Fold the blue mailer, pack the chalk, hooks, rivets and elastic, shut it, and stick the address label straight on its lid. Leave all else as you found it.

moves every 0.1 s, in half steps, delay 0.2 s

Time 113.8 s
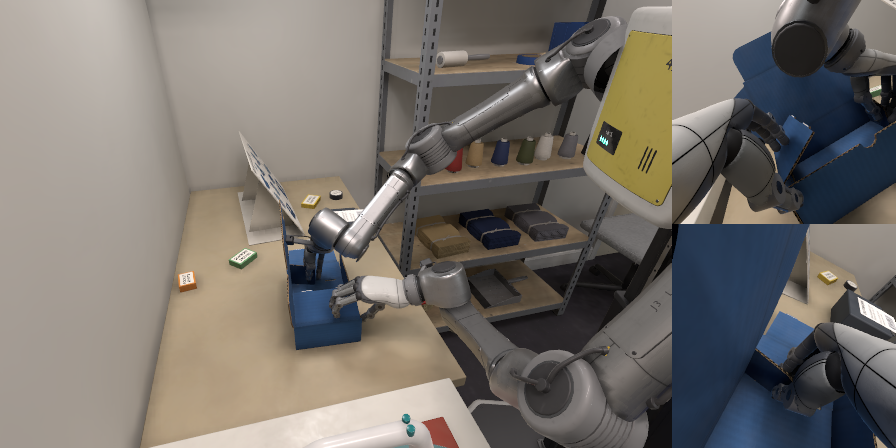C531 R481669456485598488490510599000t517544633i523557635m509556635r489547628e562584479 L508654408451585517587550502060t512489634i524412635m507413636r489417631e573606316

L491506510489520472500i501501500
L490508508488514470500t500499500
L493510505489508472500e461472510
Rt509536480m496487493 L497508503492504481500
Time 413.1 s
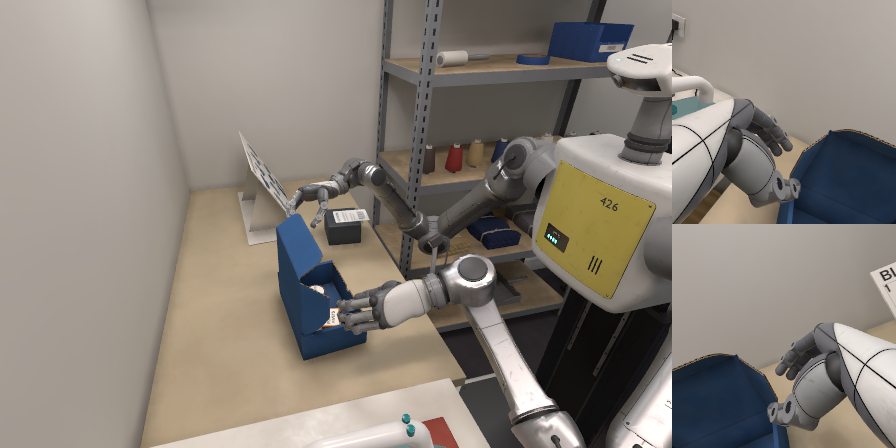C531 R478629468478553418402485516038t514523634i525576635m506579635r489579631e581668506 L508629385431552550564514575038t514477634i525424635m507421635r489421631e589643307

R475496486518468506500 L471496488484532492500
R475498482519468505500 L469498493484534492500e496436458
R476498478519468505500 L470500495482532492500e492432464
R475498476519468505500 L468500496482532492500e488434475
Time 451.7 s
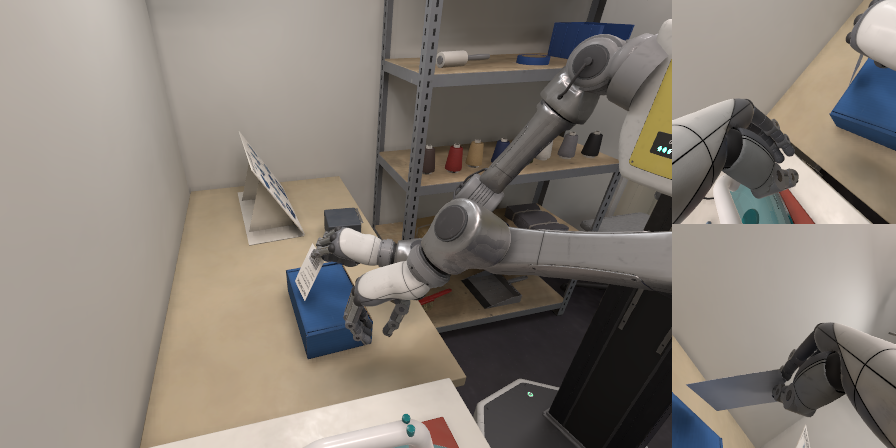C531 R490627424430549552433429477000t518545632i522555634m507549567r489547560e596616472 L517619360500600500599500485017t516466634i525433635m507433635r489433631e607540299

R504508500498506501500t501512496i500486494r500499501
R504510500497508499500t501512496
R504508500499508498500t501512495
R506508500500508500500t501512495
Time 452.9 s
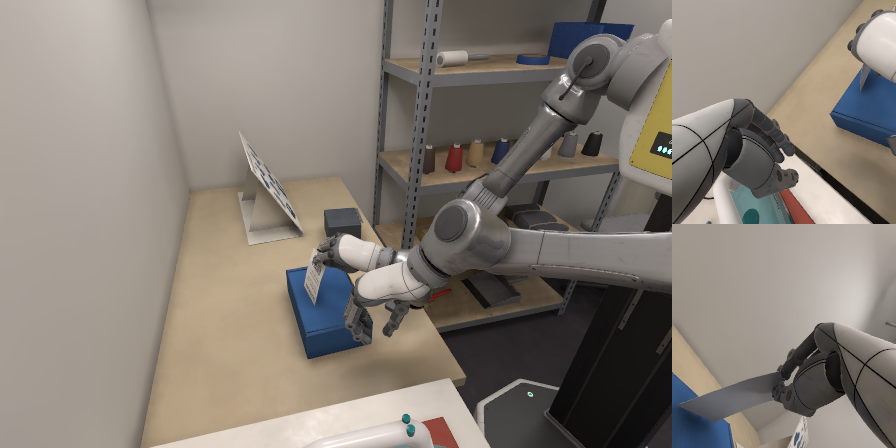C531 R491631424435550557431429484000t518545632i523555634m507549568r489546560e597617467 L517619359500600500599500485017t516466634i525433635m507433635r489433631e607540299

R498488501495508498500t503505498i501495498
R497486499495508498500t502504499i500496499
R498486501496508500500t502503499i500497499m500499500
R500490500t502503499i500498499m500499501
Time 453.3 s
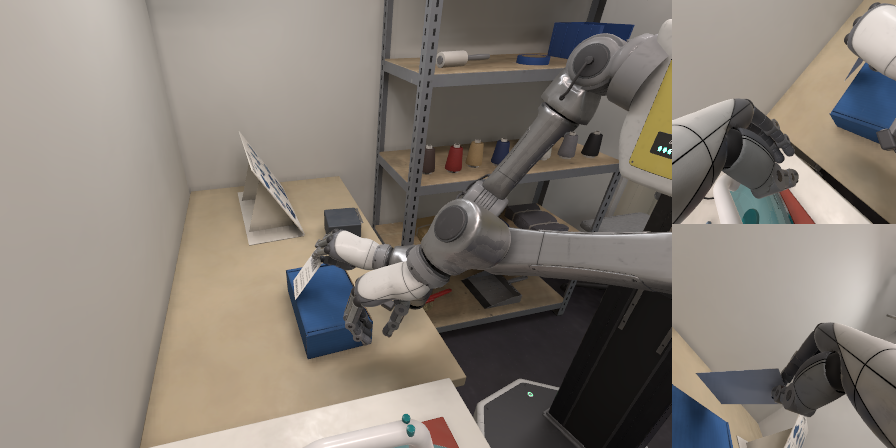C531 R490629425439554559429430491000t517543633i518555635m507549568r489546560e596617464 L517619359500600500599500485017t516466634i525433635m507433635r489433631e607540299

R502496499498502501500t502503499r500500501
Rt502502499m500500502r500499502
R504498498500500500500t502502500
Rt502501500i500498499m500499502
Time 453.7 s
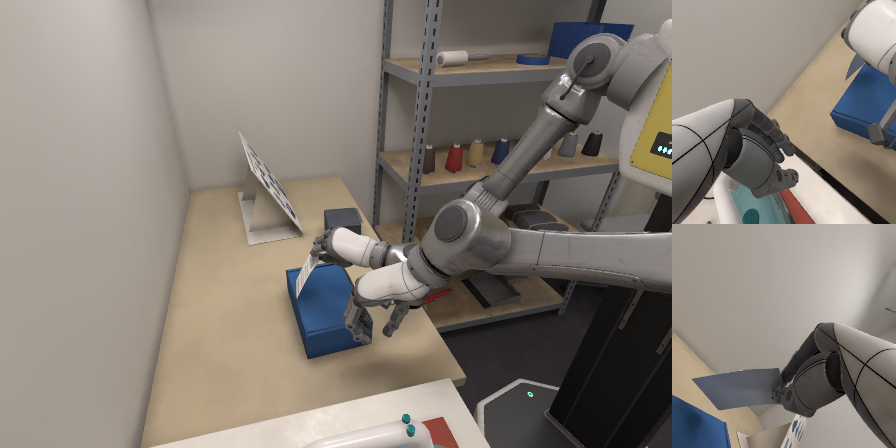C531 R489628425442555560429430495000t517543633i518556635m507548568r489546560e596617462 L517619359500600500599500485017t516466634i525433635m507433635r489433631e607540299

Rt502502500r500500501
R504498498500498500500t502502500
R506502500503492501500t502502500m500500501r500500501
R509506501505486502500t502502500
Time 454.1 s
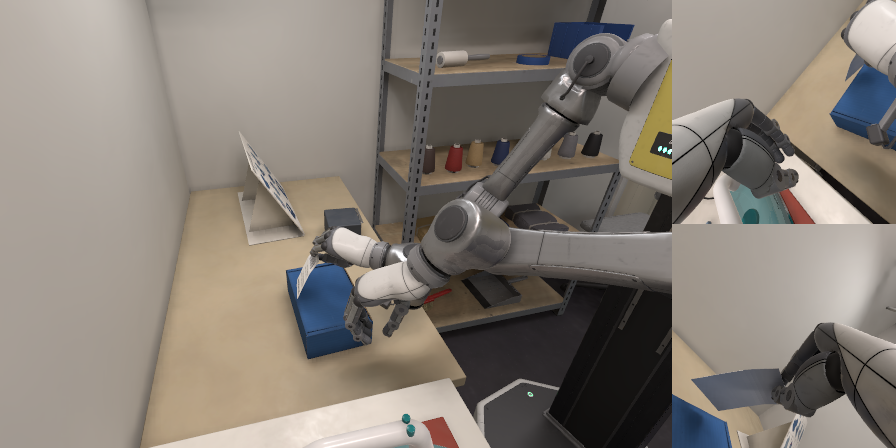C531 R489628425442555560429430496000t517543633i518556635m507548571r489545563e596617462 L517619359500600500599500485017t516466634i525433635m507433635r489433631e607540299

R512508502507484501500t502502499
R512510502507484501500t502502499
R511510500506484504500t502502499
R511508500505484502500t502502500
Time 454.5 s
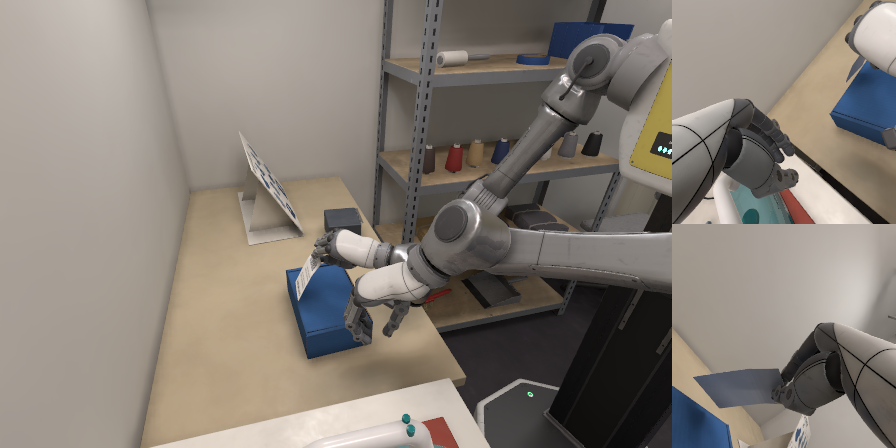C531 R490630425437553556430430487000t517543634i518557635m507548572r489545563e597617467 L517619359500600500599500485017t516466634i525433635m507433635r489433631e607540299

R508504499503490501500t502502500
R504500498t502502500
Rt502502499
Rt501502499
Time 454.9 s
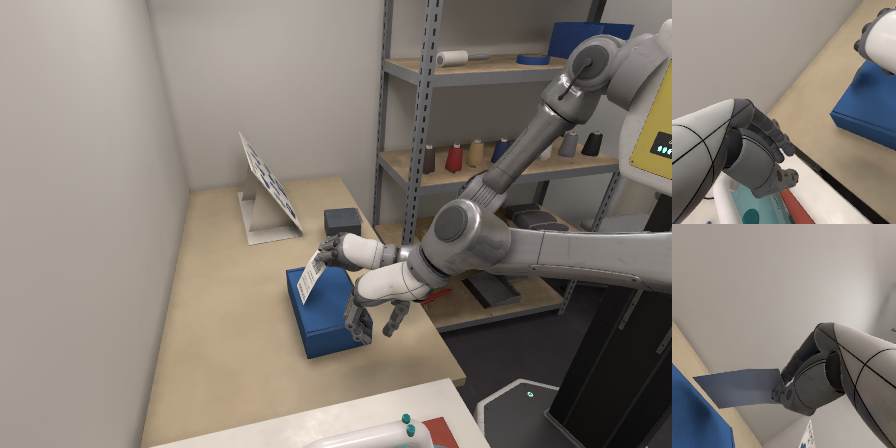C531 R492632424430550551433429477000t517543634i518557635m507548572r489545563e599617473 L517619359500600500599500485017t516466634i525433635m507433635r489433631e607540299

R504498500t501502499
R510510503t501502500
R516520507t501502500
R522524506t501502500
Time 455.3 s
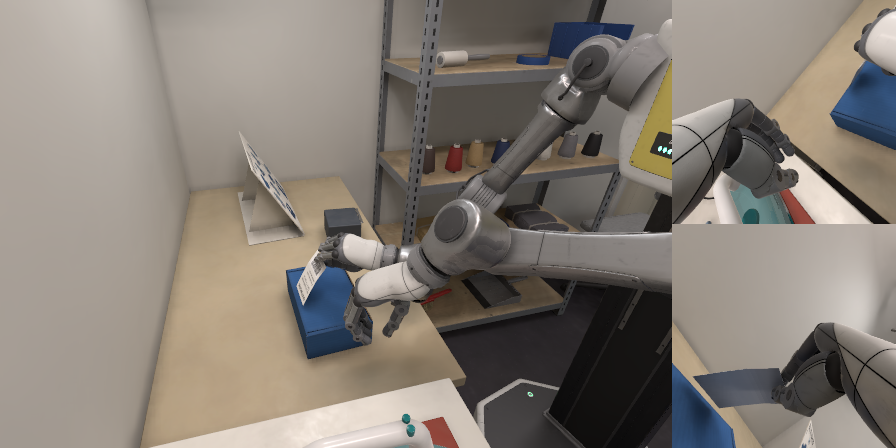C531 R492632424430550551433429477000t517543633i518557635m507548572r489545563e599617473 L517619359500600500599500485017t516466634i525433635m507433635r489433631e607540299

R525524507t501502499
R524524505t501502499
R521526504t501502499
R521526504t501502500
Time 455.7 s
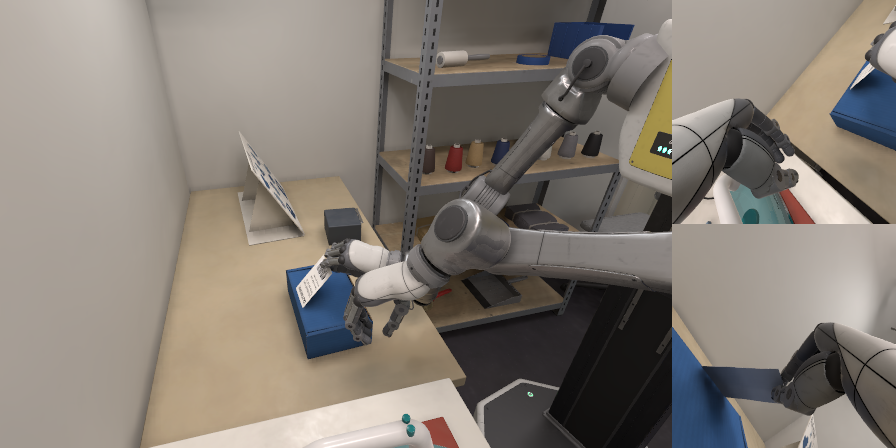C531 R496637426430550551433429477000t517543634i518557635m507548572r489545563e602618474 L517619359500600500599500485017t516466634i525433635m507433635r489433631e607540299

R521526504t501502500
R519528505t501502499e502500504
R517528504t501502499e501500502
R515528505t501502499i500497500
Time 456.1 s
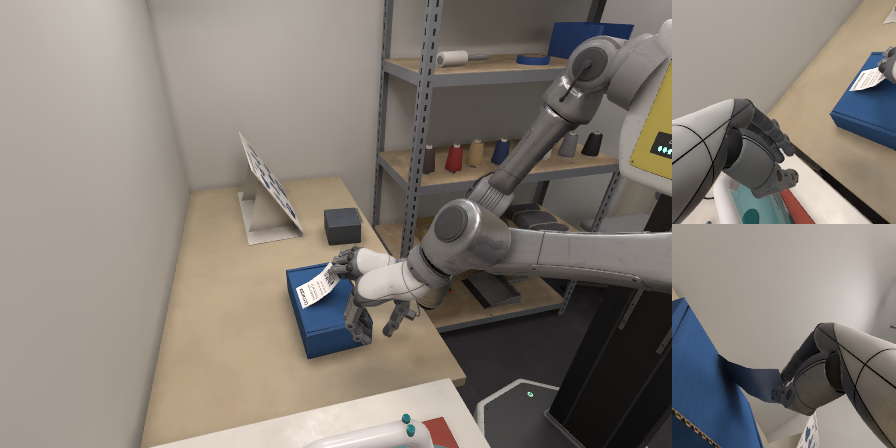C531 R500644427430550551433429477000t517543634i518557635m507548572r489545563e605619475 L517619359500600500599500485017t516466634i525433635m507433635r489433631e607540299

R514528503
R510516503t501502499
Rt501503499
Rt501504499
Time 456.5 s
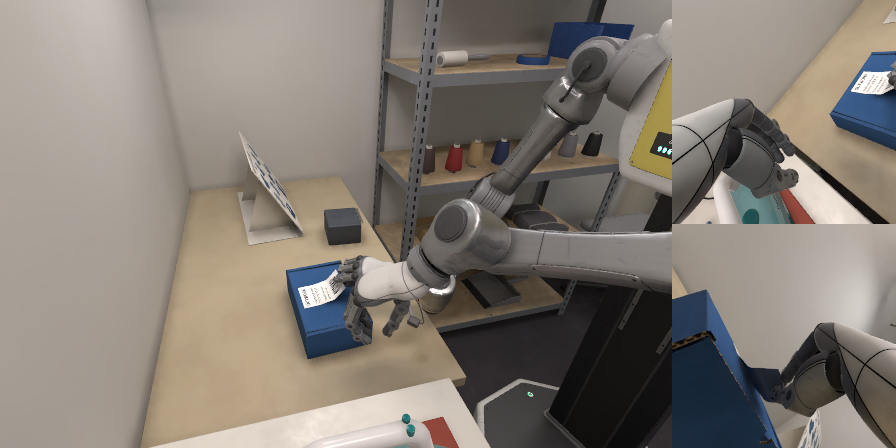C531 R503651428430550551433429477000t517543633i518556635m507548572r489545563e607619475 L517619359500600500599500485017t516466634i525433635m507433635r489433631e607540299

hold
Rt501502500
R504498498t500501500i500499500
Rt500499500i500501500
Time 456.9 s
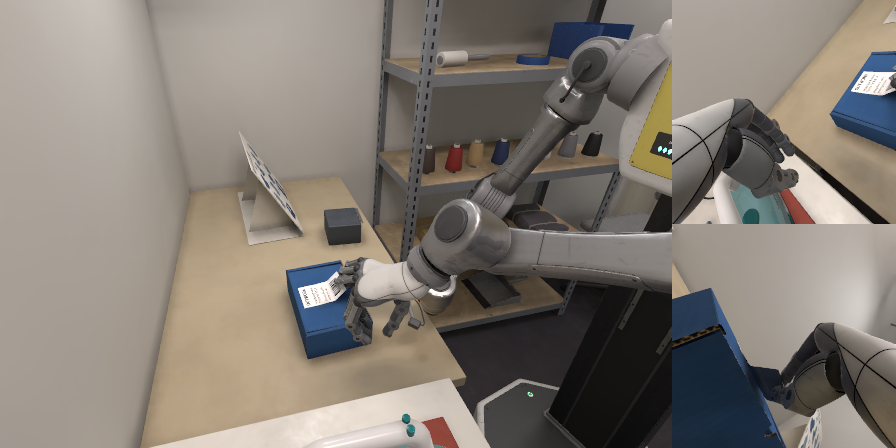C531 R503651428430550551433429477000t517543633i518556636m507548572r489545563e607619475 L517619359500600500599500485017t516466634i525433635m507433635r489433631e607540299

hold
Rt500499500i500501500
Rt500498500i500502500
Rt499496500i499503500
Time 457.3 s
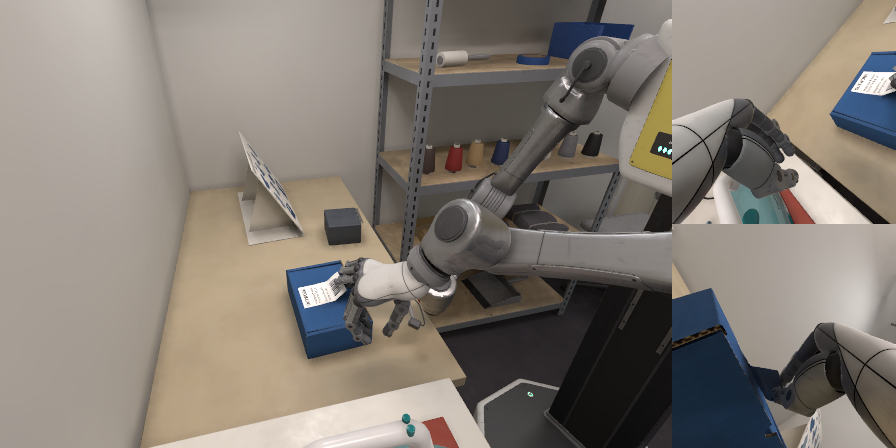C531 R503651428430550551433429478000t517542634i518557636m507548572r489545563e607619475 L517619359500600500599500485017t516466634i525433635m507433635r489433631e607540299

Rt499491500i499509500m500500502r500499502
Rt498489500i499509500m500499505r500499505
Rt498489500i499507500m500499506r500499505
Rt498491500r500499505
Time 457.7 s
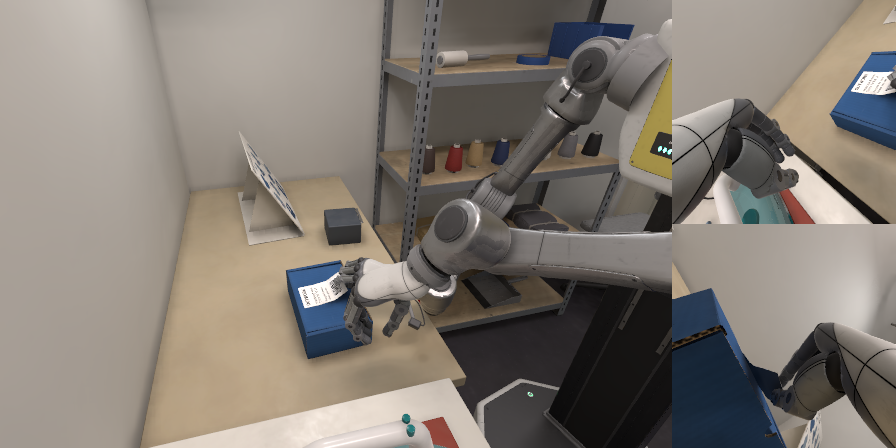C531 R503651428430550551433429478001t516538634i517561635m507548573r489545564e607619475 L517619359500600500599500485017t516466634i525433635m507433635r489433631e607540299

Rm499500502
Rm499500502
Rt500499501
Rt500500501
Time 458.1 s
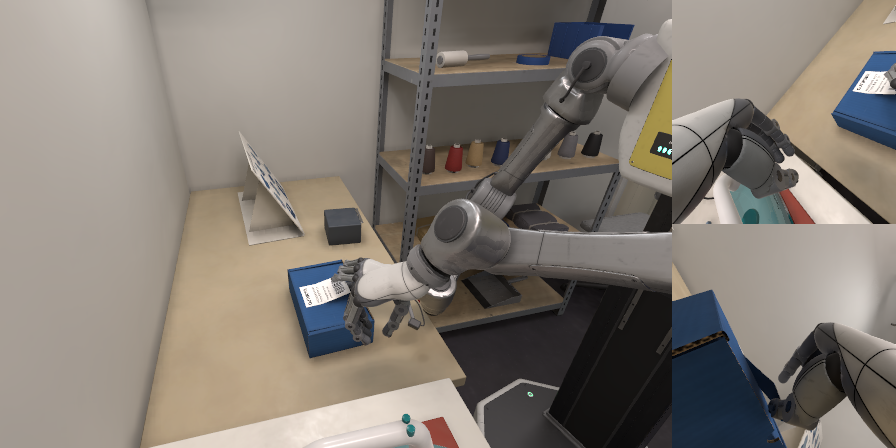C531 R503651428430550551433429478014t515527633i516568635m507547578r489544570e607619475 L517619359500600500599500485017t516466634i525433635m507433635r489433631e607540299

Rt500501501
Rt500502501
hold
Rt500502500
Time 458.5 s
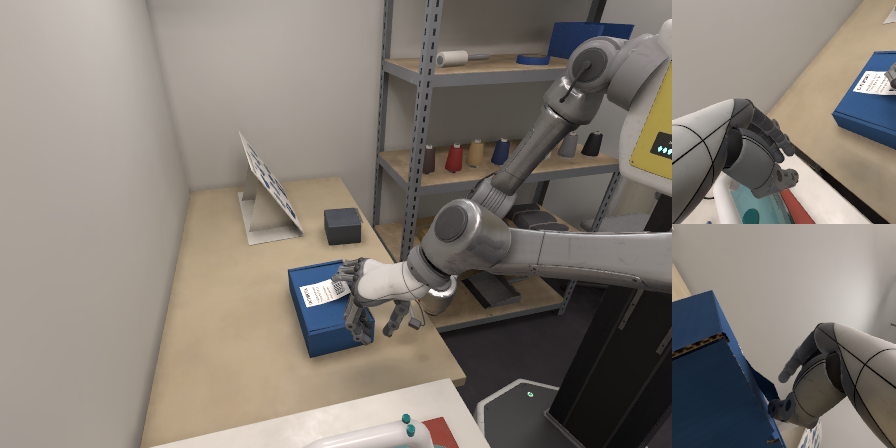C531 R503651428430550551433429478015t515527634i516568636m506547580r489543571e607619475 L517619359500600500599500485017t516466634i525433635m507433635r489433631e607540299

hold
Ri500501500
R499496498501500491500t500496500i500505500
R495496498501498476500t499494500
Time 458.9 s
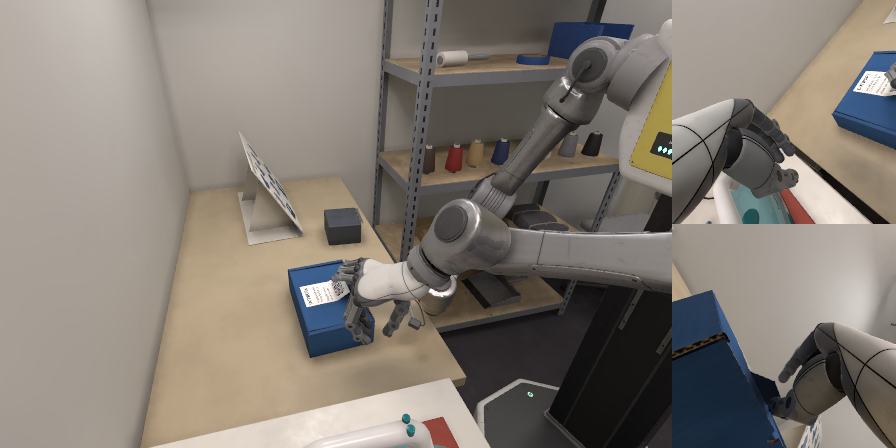C531 R503651428430550551433429478012t515529635i516568636m506547580r489543571e607619475 L517619359500600500599500485017t516466634i525433635m507433635r489433631e607540299

R492496497500498468500
R493496499499498466500t499496499
R493496499498498464500
R492496497498498464500
